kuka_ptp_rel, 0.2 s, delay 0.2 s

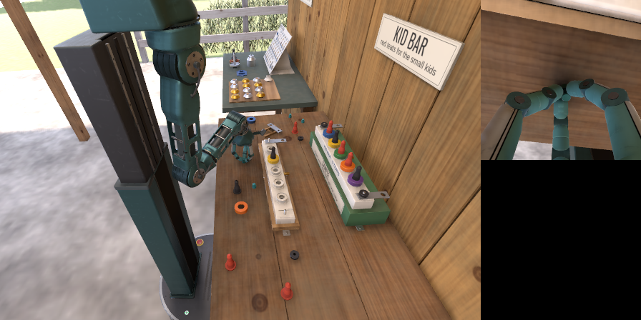R joints -56 -15 125 13 -72 161, 214 238 24, 0 0 -100, -26 -96 0, 8, tips 0 -6 153, 15 8 153, -12 7 153. Torso joints 754. Base. Camera 271 -649 747, -6 77 -64, 100 4 -5

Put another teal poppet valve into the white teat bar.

PTP_REL {A1 0.82, A2 1.23, A3 4.66, A4 0.22, A5 -5.92, A6 0.50}
GRIP(0.0)
SET_thumb({thumb_x 0.0, thumb_y 7.0, thumb_z -4.2})
SET_index({index_x -10.1, index_y -5.1, index_z -5.0})
SET_middle({middle_x 8.8, middle_y -5.5, middle_z -5.6})
